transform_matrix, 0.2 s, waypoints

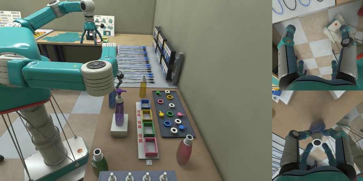R 422 -252 143, 0 0 -100, -83 56 0, 41, tips 0 -27 123, 27 0 123, 0 27 123, -27 0 123. L 463 139 293, 0 0 -100, 0 -100 0, 126, tips 0 73 123, 73 0 123, 0 -73 123, -73 0 123. Base. Camera 142 -890 602, 47 67 -57, 83 -55 5
right matrix: -0.562 -0.827 0.000 0.422 -0.827 0.562 0.001 -0.252 -0.001 0.001 -1.000 0.143; gripper: 0.041; thumb: 0.000 -0.027 0.123; index: 0.027 0.000 0.123; middle: 0.000 0.027 0.123; ring: -0.027 0.000 0.123
left matrix: 1.000 0.001 -0.002 0.463 0.001 -1.000 0.000 0.139 -0.002 0.000 -1.000 0.293; gripper: 0.126; thumb: 0.000 0.073 0.123; index: 0.073 0.000 0.123; middle: 0.000 -0.073 0.123; ring: -0.073 0.000 0.123
base: 0.000 0.000 0.000

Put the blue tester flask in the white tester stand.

right gripper: 0.033; thumb: 0.000 -0.023 0.123; index: 0.022 0.000 0.123; middle: 0.000 0.022 0.123; ring: -0.022 0.000 0.123
left matrix: 1.000 0.001 -0.001 0.463 0.001 -1.000 0.000 0.139 -0.001 0.000 -1.000 0.293
